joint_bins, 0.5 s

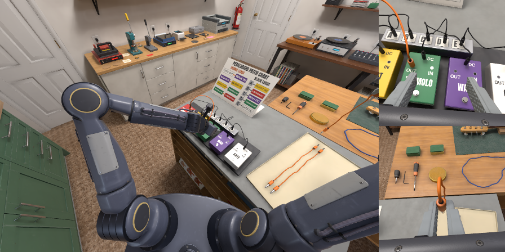R joints 27 21 -6 47 -20 55 7, 534 -653 406, 52 -48 -70, -68 -74 0, 13. L joints 4 40 45 113 -96 31 66, 491 -58 168, 55 -44 -71, -63 -78 0, 75. Torso joints 578. Base. Camera 50 8 688, 64 8 -77, 12 -99 0

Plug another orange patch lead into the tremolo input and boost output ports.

93 94 128 166 106 176 156 0 74 155 130 122 109 163 175 174 128 128 128 128
